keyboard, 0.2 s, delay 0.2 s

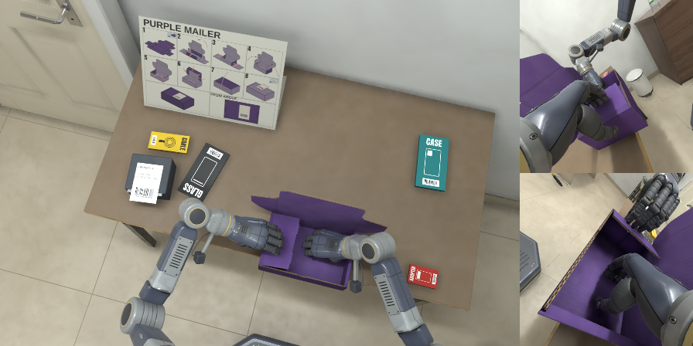R 163 1482 246, -1 100 0, -97 -1 25, 47, tips 15 16 124, 21 78 125, 4 77 125, -13 78 122, -27 80 110. L 3 1406 255, 38 92 -10, -89 39 23, 54, tips 15 -12 125, 21 -82 126, 4 -81 125, -13 -83 122, -27 -85 109. Base. Camera 2279, -1 95 32, 100 1 0

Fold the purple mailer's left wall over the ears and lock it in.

R> x1 L> d3 f3 l1 z3 index 0 2 0 middle 0 -1 0
